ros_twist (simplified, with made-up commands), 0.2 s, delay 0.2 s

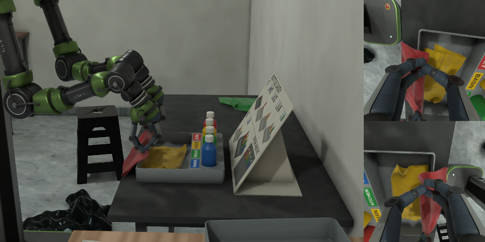R 536 -303 89, -1 0 -100, -99 -12 1, 0, tips 0 -5 141, 12 8 144, -12 4 145. L 534 -111 90, -1 0 -100, 100 2 -1, 0, tips 0 4 141, 12 -6 144, -12 1 145. Base. Camera 724 -1724 654, -5 95 -32, 100 5 0

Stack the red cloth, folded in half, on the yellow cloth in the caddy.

right_twist: {linear: {x: 0.092, y: 0.000, z: -0.059}, angular: {x: 0.00, y: 0.00, z: 0.00}}
right_gripper: {position: 0.000}
right_thumb: {thumb_x: 0.000, thumb_y: 0.000, thumb_z: 0.000}
right_index: {index_x: 0.000, index_y: 0.000, index_z: 0.000}
right_middle: {middle_x: 0.000, middle_y: 0.000, middle_z: 0.000}
left_twist: {linear: {x: 0.091, y: 0.000, z: -0.058}, angular: {x: 0.00, y: 0.00, z: 0.00}}
left_gripper: {position: 0.000}
left_thumb: {thumb_x: 0.000, thumb_y: 0.000, thumb_z: 0.000}
left_index: {index_x: 0.000, index_y: 0.000, index_z: 0.000}
left_middle: {middle_x: 0.000, middle_y: 0.000, middle_z: 0.000}
cmd_vel: {linear: {x: 0.000, y: 0.000}, angular: {z: 0.00}}
